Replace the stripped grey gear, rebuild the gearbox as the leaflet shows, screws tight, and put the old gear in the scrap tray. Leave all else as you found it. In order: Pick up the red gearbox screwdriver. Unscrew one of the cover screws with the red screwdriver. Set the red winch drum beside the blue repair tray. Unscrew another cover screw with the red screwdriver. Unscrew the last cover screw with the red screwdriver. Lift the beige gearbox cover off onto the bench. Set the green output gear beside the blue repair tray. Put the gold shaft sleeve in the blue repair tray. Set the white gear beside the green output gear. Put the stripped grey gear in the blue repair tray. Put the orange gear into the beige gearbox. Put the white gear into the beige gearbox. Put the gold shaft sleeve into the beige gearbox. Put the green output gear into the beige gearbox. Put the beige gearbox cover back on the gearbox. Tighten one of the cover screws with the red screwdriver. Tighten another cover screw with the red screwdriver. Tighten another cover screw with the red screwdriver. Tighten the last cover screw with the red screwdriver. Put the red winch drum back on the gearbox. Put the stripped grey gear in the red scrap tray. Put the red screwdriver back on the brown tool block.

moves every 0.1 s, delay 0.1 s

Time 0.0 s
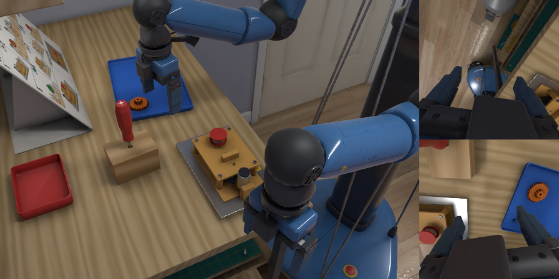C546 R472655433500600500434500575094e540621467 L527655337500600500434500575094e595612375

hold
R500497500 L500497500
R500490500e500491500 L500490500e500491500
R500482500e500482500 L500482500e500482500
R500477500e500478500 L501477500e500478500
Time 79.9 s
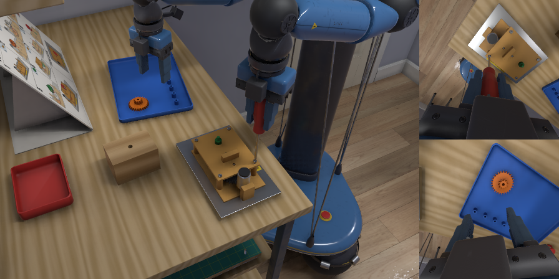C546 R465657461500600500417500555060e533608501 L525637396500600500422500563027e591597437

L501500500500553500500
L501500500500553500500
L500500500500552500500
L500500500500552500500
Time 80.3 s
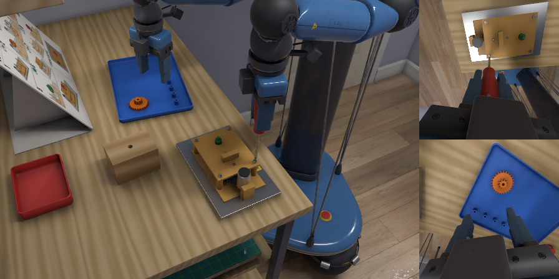C546 R465657461500600500417500555060e533608501 L525637396500600500493500600027e591597437

L500502500500552500500
L500503500500548500500
L500504500499526500500
L500503500499502500500
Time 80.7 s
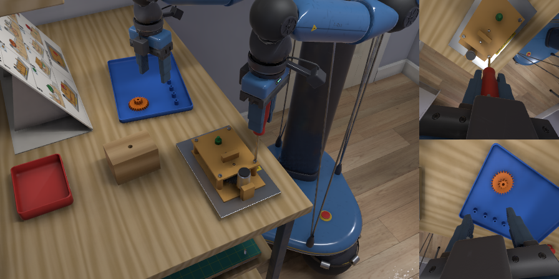C546 R465657461500600500417500555060e533608501 L525638395500600500561500580027e591597437

L501502500500489500500
L501502500500481500500
L500502500500467500500
L500502500500453500500
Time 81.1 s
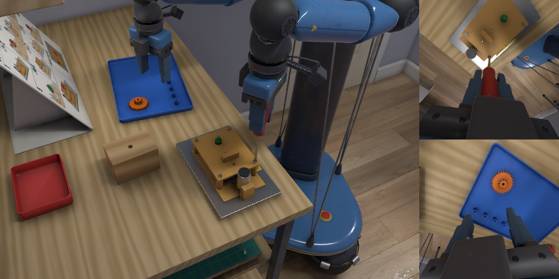C546 R465657461500600500417500555060e533608501 L525638396500600499542501591027e591597438

L501502500501447500500
L501502501500446501500
L500502501500447500500
L500502501501447500500
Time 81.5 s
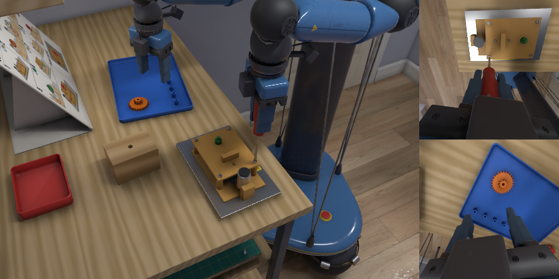C546 R465657461500600500416500555060e533608501 L525638396500600499465501594027e591597438

L500502500501446500500
L500502500500446500500
L500502500500446500500
L500502500500446500500
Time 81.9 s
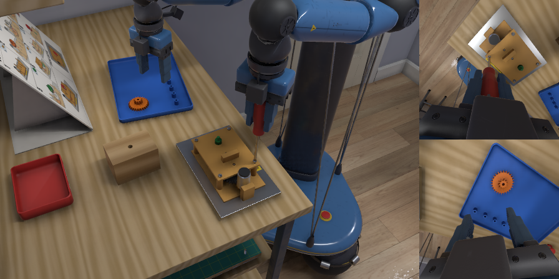C546 R465657461500600500417500555060e533608501 L525638396500600500408500539027e591597438

L501502500500446501500
L501502500500446501500
L500501500501447500500
L500501500501447500500
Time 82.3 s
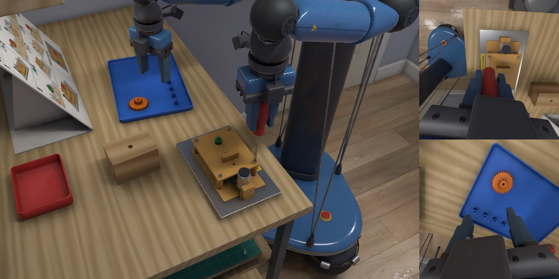C546 R465657461500600500417500555060e533608501 L525638396500600500409499460027e591597438

L500501500500446500500
L500501500500450500500
L500501500500469500500
hold
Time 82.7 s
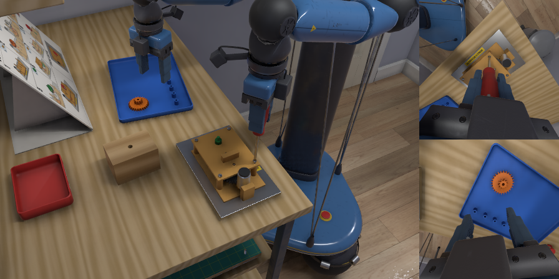C546 R465657461500600500417500555060e533608501 L525638396500600500460500408027e591597437

hold
hold
L500496500500503500500
L500492500500509500500
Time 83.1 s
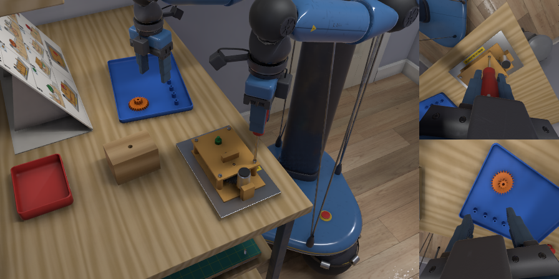C546 R465657461500600500417500555060e533608501 L525638396500600500463500407027e591597437

L499493502500526500500
L498497505500544500500
L496499510500551500500
L494500513500552500500
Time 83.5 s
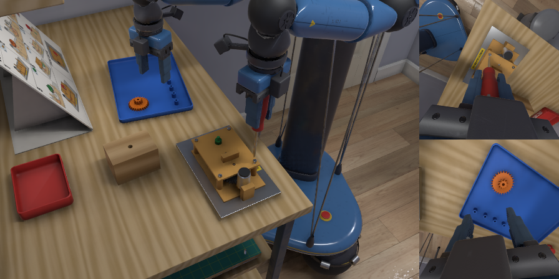C546 R465657461500600500417500555060e533608501 L524636397500600500424500435027e590597438

L493500516500552500500
L492499518500552500500
L490499520500552500500
L489500521500553500500
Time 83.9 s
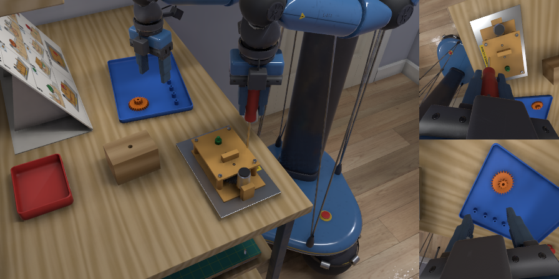C546 R465657461500600500417500555060e533608501 L521636405500600500401500510027e590597440

L489500522500553500500
L490499522500552500500
L491499520500552500500
L491500518500552500500
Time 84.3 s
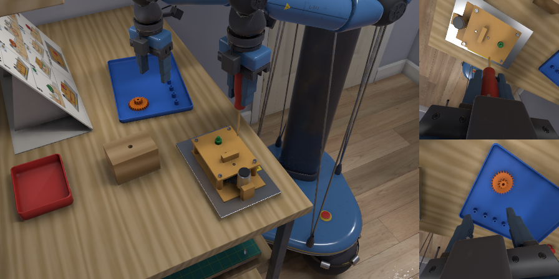C546 R465657461500600500417500555060e533608501 L516636414500600500440500580027e588597444

L492500516500552500500
L493499514500552500500
L495499510500552500500
L497500505500553500500
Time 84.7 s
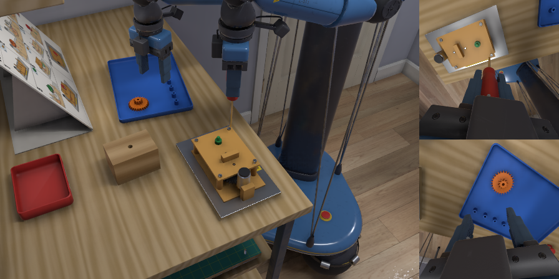C546 R465657461500600500417500555060e533608501 L513636421500600500516500599027e586597446

L499503502500553500500
L500506501500552500500
L500507500500552500500
L500505500500547500500
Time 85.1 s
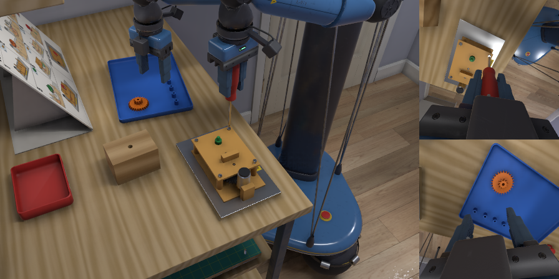C546 R465657461500600500417500555060e533608501 L512638422500600500583500556027e586597447

L500503500499520500500
L500503500499489500500
L500502500500465501500
L500502500500449501500
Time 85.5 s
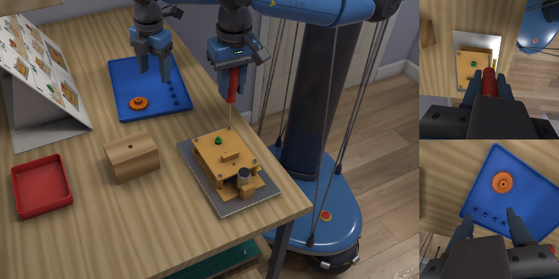C546 R465657461500600500417500555060e533608501 L512639422500600500589500545027e586597447

L500501500500443500500
L500501500500442500500
L500501500500442500500
L500501500500442500500
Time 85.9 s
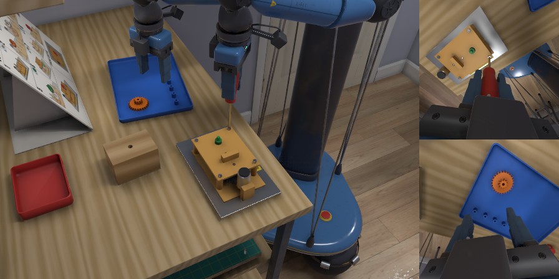C546 R465657461500600500417500555060e533608501 L512639422500600500524500597027e586597447

L500501500500443501500
L500501500500443501500
L500501500500442501500
L500501500500442500500
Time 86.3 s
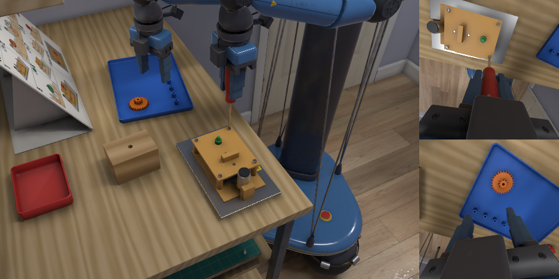C546 R465657461500600500417500555060e533608501 L512639422500600500441500580027e586597447

L499501500500442500500
L499501500500442500500
L500501500500442501500
L500501500500442501500
